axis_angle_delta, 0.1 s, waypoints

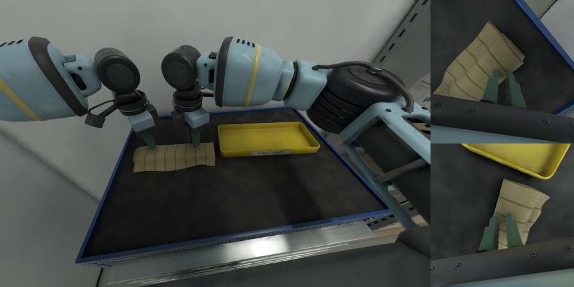R 516 13 42, -1 1 -100, -87 -48 0, 13. L 523 144 41, 0 0 -100, 88 48 0, 14. Base. Camera 195 -10 353, 69 -9 -72, -13 -99 0

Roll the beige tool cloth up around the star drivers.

right position: -2.0 0.3 1.0; rotation: -0.51 0.59 -0.63 0.5
left position: -2.5 -0.2 0.5; rotation: 0.14 0.22 -0.97 0.2
base: 0.0 0.0 0.0
